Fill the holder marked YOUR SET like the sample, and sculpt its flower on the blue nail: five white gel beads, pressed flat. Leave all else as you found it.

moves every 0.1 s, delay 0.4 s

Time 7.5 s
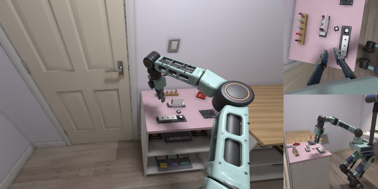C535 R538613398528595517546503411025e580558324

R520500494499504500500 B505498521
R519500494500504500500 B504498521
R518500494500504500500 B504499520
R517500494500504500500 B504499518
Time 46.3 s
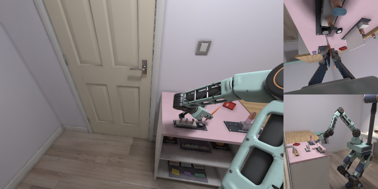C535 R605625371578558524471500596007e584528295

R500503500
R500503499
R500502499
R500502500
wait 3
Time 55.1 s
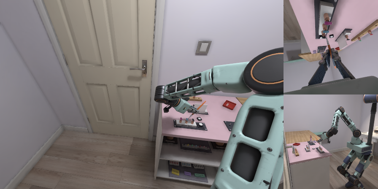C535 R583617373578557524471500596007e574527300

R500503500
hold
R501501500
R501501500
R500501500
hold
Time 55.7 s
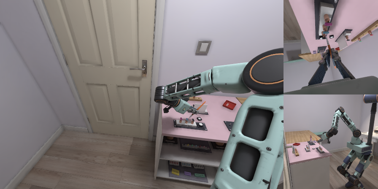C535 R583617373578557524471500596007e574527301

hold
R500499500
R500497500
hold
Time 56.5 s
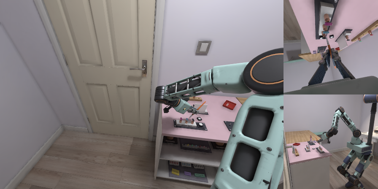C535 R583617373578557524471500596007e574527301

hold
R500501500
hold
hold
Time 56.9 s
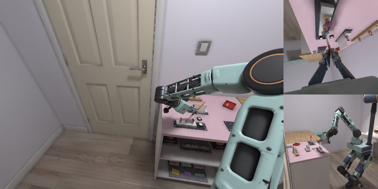C535 R583618373578557524471500596007e574527301

hold
hold
hold
hold
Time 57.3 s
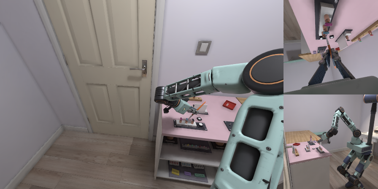C535 R583618373578557524471500596007e574527301

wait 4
R500498500
R502495500
R514494499
R528495498
R538496497
R541499495e510493481
R534511495
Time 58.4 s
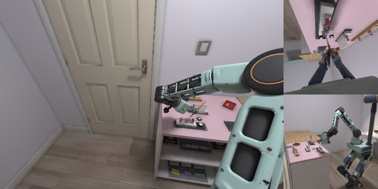C535 R584617373578557524471500596007e574527300

R523523496
R511525498
R504519498
R500511499
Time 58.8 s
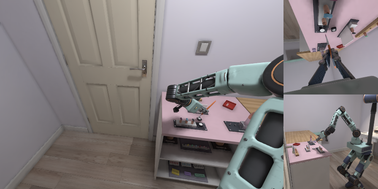C535 R599616372578558524471500596007e579525293

R500506500
R499503501
R499501502
R499501503
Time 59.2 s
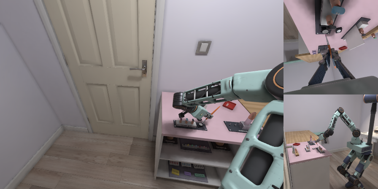C535 R605625371578557524471500596007e584529295

R499499503
R497489502
R494478501
R482473501e484486492
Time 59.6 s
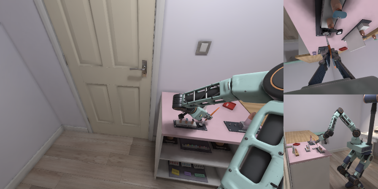C535 R605626371578557524471500596007e584530296

R468475503
R458485504
R458496503
R468503503
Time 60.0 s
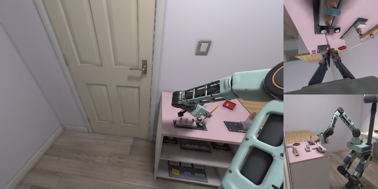C535 R604622372578557524471500596007e583528294

R481505502
R493506501
R498504500
R500502500
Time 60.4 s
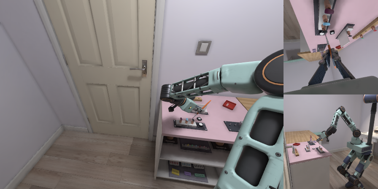C535 R587615373578557524471500596007e575525297

hold
hold
R500501500
R500503500
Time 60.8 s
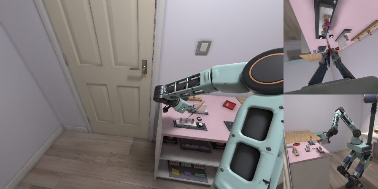C535 R582617373579557524471500596007e574527301

hold
R500501500
R500501500
hold
R500501500
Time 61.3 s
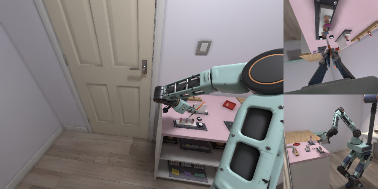C535 R582618373578557524471500596007e574528301

hold
hold
R500499500
R500497500
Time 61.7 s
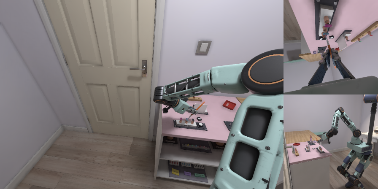C535 R582618374578557524471500596007e574528302

hold
R501500501
hold
R500502500
hold
R500502500
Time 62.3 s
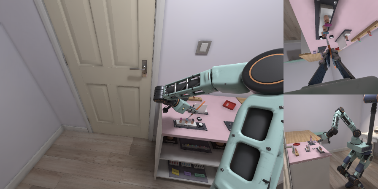C535 R582617374578557524471500596007e574527301

R500501500
hold
hold
hold
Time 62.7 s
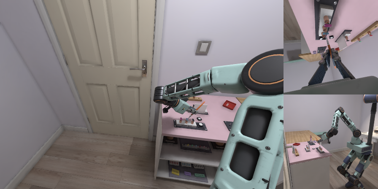C535 R583618374578557524471500596007e574528302

hold
hold
hold
hold
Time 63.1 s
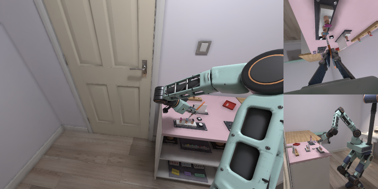C535 R583618374578557524471500596007e574528302

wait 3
R500497500
R503494500
R515494499e502493489
R530496498e507493484
R540497497e512493480
R544499496e513495480
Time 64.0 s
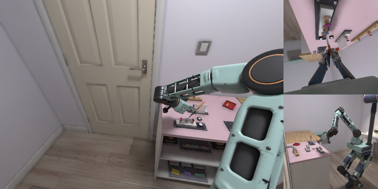C535 R582617373578557524471500596007e574528301

R538510495
R527522496
R514524498
R505520498
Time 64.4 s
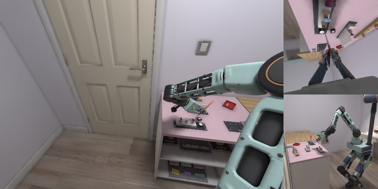C535 R596615373578558524471500596007e577525295

R500513499
R500507500
R499503501
R498501502
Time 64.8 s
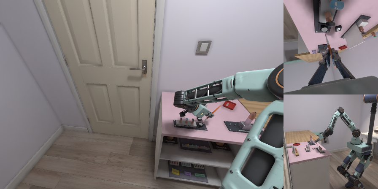C535 R606624371578557524471500596007e583528294

R498501503
R498499503
R497489502
R493477501
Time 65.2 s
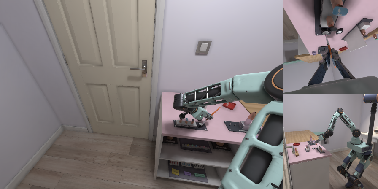C535 R606626371578557524471500596007e585530296

R480473502e484486493
R466476504e480489502
R457486505e482497512
R457496505e485504519
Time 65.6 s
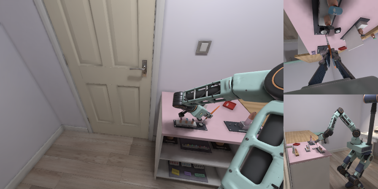C535 R605623372578557524471500596007e584529295

R467503504
R481505502
R492505501
R498504500
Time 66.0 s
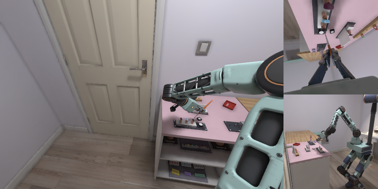C535 R590615374578557524471500596007e577525296

R500503500
hold
hold
hold
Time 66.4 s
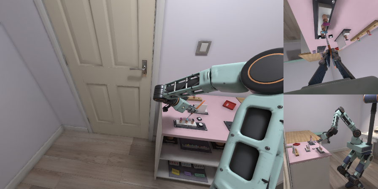C535 R582616374578557524471500596007e574527301

R500501500
R500502500
R500502500
R500501500
R500501500
R500502500
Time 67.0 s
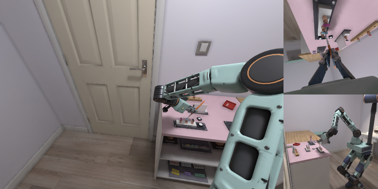C535 R582617374578557524471500596007e574528302

hold
hold
R501498500
R501497500
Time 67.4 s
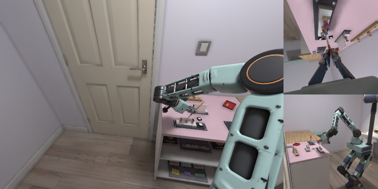C535 R582618374578557524471500596007e574528302

hold
hold
R500501500
R500502500
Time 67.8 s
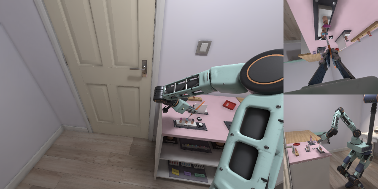C535 R582618374578557524471500596007e574528302

R500502500
hold
R500501500
hold
hold
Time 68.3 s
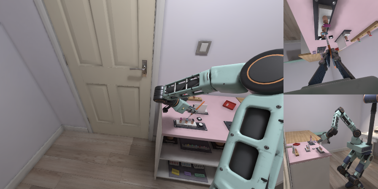C535 R582618374578557524471500596007e574528302

hold
hold
hold
hold
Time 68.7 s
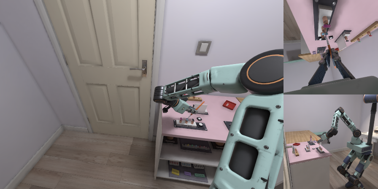C535 R582618374578557524471500596007e574528302

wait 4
R500497500
R503494500
R515493498
R528496496
R539497494
R542499494e510493479
R535510494
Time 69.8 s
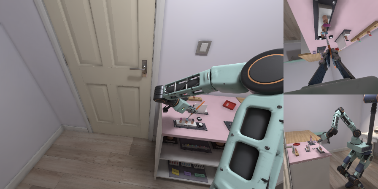C535 R583617374578557524471500596007e574528301

R524522495
R512524497
R504520498
R500512499
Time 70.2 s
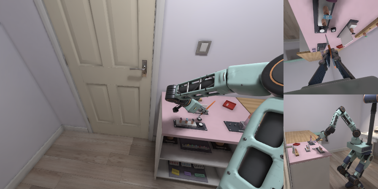C535 R598616372578557524471500596007e579525293

R500507500
R499503501
R499501502
R499501503
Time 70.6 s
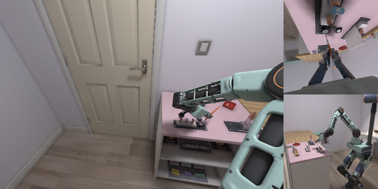C535 R605625371578557524471500596007e583529295

R499499503
R497490502
R494478501
R483473502
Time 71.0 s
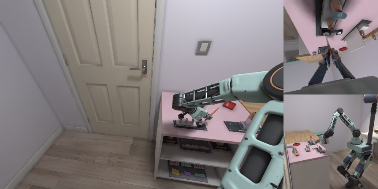C535 R605626371578557524471500596007e584530296

R470475505e481489500
R461484507
R459495507
R470503505
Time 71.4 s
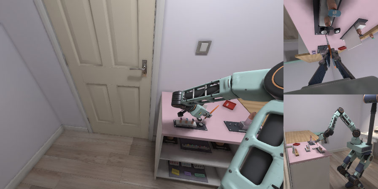C535 R603622372578557524471500596007e583528294

R483505503
R493505501
R498504501
hold
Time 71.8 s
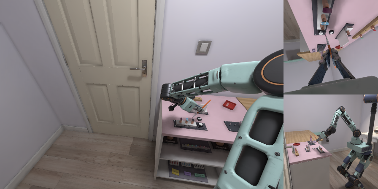C535 R588615374578557524471500596007e575526298

R500501500
hold
hold
R500501500
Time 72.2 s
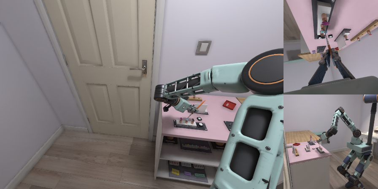C535 R583616375578557524471500596007e574528301

R500502500
R500502500
R500502500
hold
R500501500
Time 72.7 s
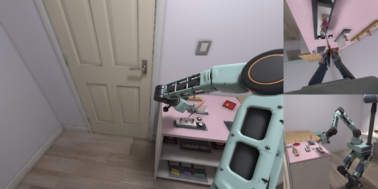C535 R583617375578557524471500596007e574528302

hold
hold
R500499500
R500497500
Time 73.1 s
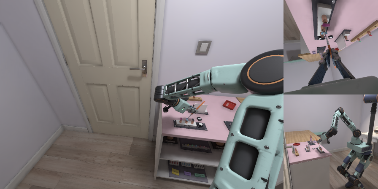C535 R583618375578557524471500596007e574528302

hold
R500500500
hold
R500502500
hold
R500502500
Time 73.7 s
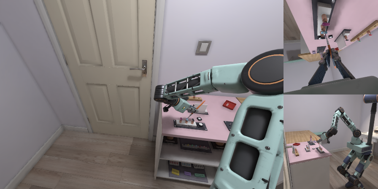C535 R583617375578557524471500596007e574528302

hold
hold
hold
hold
